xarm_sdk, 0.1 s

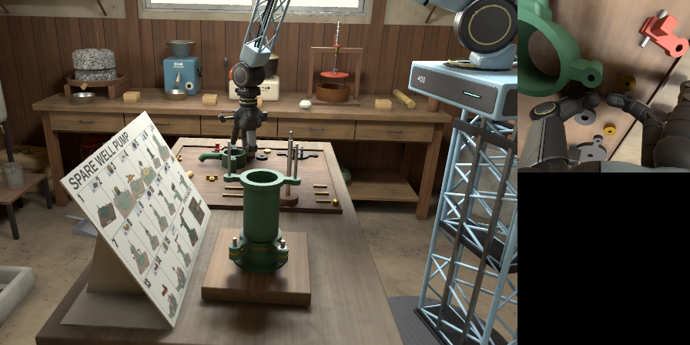R 585 -385 891, 0 0 -100, 1 -100 0, 8, tips 0 -17 158, 30 125 157, 0 13 160, -30 125 157. Base. Camera 859 985 1392, -21 -90 -37, -98 21 2
arm.set_servo_cartesian([585.0, -385.1, 891.4, -179.8, 0.1, 0.6])
arm.set_gripper_position(43)
arm.move_thumb(0.0, -17.4, 157.9)
arm.move_index(30.3, 124.5, 156.8)
arm.move_middle(0.0, 13.5, 159.9)
arm.move_ring(-30.3, 124.8, 156.6)
base.move(0.0, 0.0, 0.0)

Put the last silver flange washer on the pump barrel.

arm.set_servo_cartesian([584.8, -385.4, 890.2, -179.8, 0.2, 0.6])
arm.set_gripper_position(21)
arm.move_thumb(0.0, -17.2, 157.6)
arm.move_index(30.3, 119.5, 161.3)
arm.move_middle(0.0, 10.0, 157.9)
arm.move_ring(-30.3, 119.8, 161.1)
